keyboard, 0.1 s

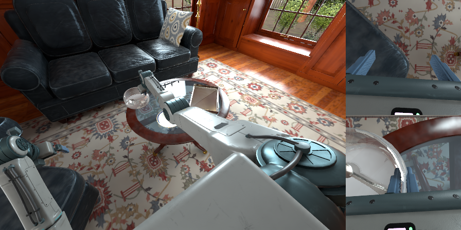R -196 599 806, -20 87 44, 80 -12 59, 9. L -513 525 257, -23 91 35, 83 0 55, 110. Camera 1047, 0 72 69, 100 0 0

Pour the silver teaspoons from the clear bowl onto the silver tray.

R> x9
